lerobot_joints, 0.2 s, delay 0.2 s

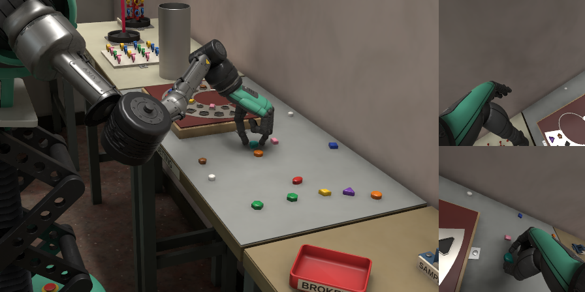R joints 46 48 -50 114 22 -88 74, 526 -215 17, 2 0 -100, 91 -42 2, 11, tips 15 28 125, 15 64 126, 6 43 74, -10 40 66, -21 39 59. L joints 103 29 -56 86 60 -103 45, 587 119 370, 0 0 -100, -100 0 0, 96, tips 15 12 123, 21 -106 124, 4 -106 125, -13 -107 122, -28 -104 102. Torso joints 218. Base. Camera -35 -1288 563, 37 83 -42, 92 -39 3
{"right_j1.pos": 45.7, "right_j2.pos": 48.0, "right_j3.pos": -50.0, "right_j4.pos": 114.0, "right_j5.pos": 21.6, "right_j6.pos": -88.3, "right_j7.pos": 74.1, "right_grip.pos": 12, "right_thumb_x.pos": 14.9, "right_thumb_y.pos": 27.7, "right_thumb_z.pos": 124.5, "right_index_x.pos": 14.9, "right_index_y.pos": 64.3, "right_index_z.pos": 126.0, "right_middle_x.pos": 6.5, "right_middle_y.pos": 43.3, "right_middle_z.pos": 73.8, "right_ring_x.pos": -9.9, "right_ring_y.pos": 40.4, "right_ring_z.pos": 65.7, "right_little_x.pos": -21.5, "right_little_y.pos": 39.2, "right_little_z.pos": 59.4, "left_j1.pos": 103.4, "left_j2.pos": 29.4, "left_j3.pos": -56.0, "left_j4.pos": 86.0, "left_j5.pos": 60.2, "left_j6.pos": -102.6, "left_j7.pos": 44.7, "left_grip.pos": 100, "left_thumb_x.pos": 15.1, "left_thumb_y.pos": 12.0, "left_thumb_z.pos": 123.1, "left_index_x.pos": 21.1, "left_index_y.pos": -105.7, "left_index_z.pos": 124.2, "left_middle_x.pos": 4.0, "left_middle_y.pos": -106.2, "left_middle_z.pos": 125.3, "left_ring_x.pos": -12.5, "left_ring_y.pos": -106.9, "left_ring_z.pos": 121.5, "left_little_x.pos": -28.1, "left_little_y.pos": -104.4, "left_little_z.pos": 102.2, "t1.pos": 217.7, "forward.pos": 0.0, "left.pos": 0.0, "turn_left.pos": 0.0}

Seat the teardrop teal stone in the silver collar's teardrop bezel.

{"right_j1.pos": 45.6, "right_j2.pos": 48.0, "right_j3.pos": -50.0, "right_j4.pos": 113.9, "right_j5.pos": 21.5, "right_j6.pos": -88.1, "right_j7.pos": 74.2, "right_grip.pos": 0, "right_thumb_x.pos": 15.8, "right_thumb_y.pos": 33.3, "right_thumb_z.pos": 123.9, "right_index_x.pos": 16.4, "right_index_y.pos": 55.6, "right_index_z.pos": 124.5, "right_middle_x.pos": 6.4, "right_middle_y.pos": 43.5, "right_middle_z.pos": 73.7, "right_ring_x.pos": -9.9, "right_ring_y.pos": 40.4, "right_ring_z.pos": 65.0, "right_little_x.pos": -21.4, "right_little_y.pos": 39.2, "right_little_z.pos": 58.4, "left_j1.pos": 103.4, "left_j2.pos": 29.4, "left_j3.pos": -56.0, "left_j4.pos": 85.9, "left_j5.pos": 60.2, "left_j6.pos": -102.6, "left_j7.pos": 44.7, "left_grip.pos": 100, "left_thumb_x.pos": 15.1, "left_thumb_y.pos": 12.0, "left_thumb_z.pos": 123.1, "left_index_x.pos": 21.1, "left_index_y.pos": -105.7, "left_index_z.pos": 124.2, "left_middle_x.pos": 4.0, "left_middle_y.pos": -106.2, "left_middle_z.pos": 125.3, "left_ring_x.pos": -12.5, "left_ring_y.pos": -106.9, "left_ring_z.pos": 121.5, "left_little_x.pos": -28.1, "left_little_y.pos": -104.4, "left_little_z.pos": 102.2, "t1.pos": 217.7, "forward.pos": 0.0, "left.pos": 0.0, "turn_left.pos": 0.0}
